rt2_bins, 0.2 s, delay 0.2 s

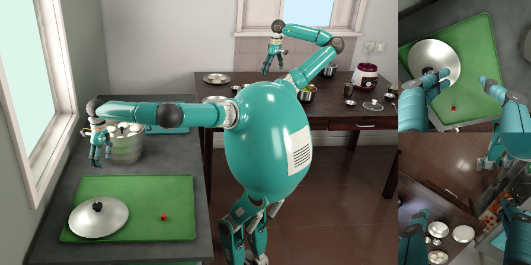R 245 -365 331, 0 0 -100, 0 100 0, 126, tips 0 -75 146, 12 74 147, -12 74 147. L 268 678 183, -2 1 -100, 48 -88 -2, 52, tips 0 35 145, 12 -34 146, -12 -34 146. Base. Camera -903 1222 1046, 64 -58 -51, -67 -74 2

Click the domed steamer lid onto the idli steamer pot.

0 128 128 128 128 128 128 0 128 128 128 128 128 128 128 128 128 105 151 117 126 127 128 150 128 128 128 128 128 128 128 128 128 128 128 128
